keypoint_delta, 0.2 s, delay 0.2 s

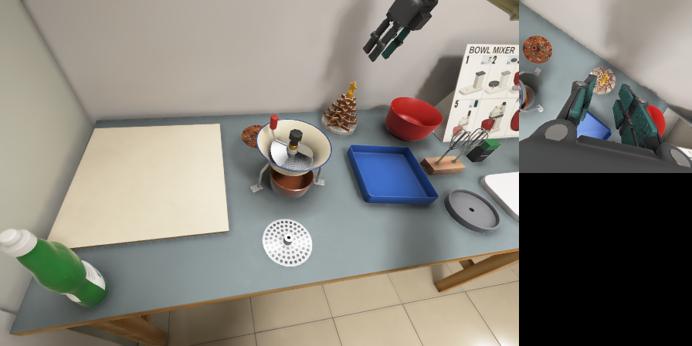R 359 260 703, -15 94 29, 89 0 46, 40. Base. Camera 555, 6 76 65, 100 -8 0

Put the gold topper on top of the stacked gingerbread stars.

done
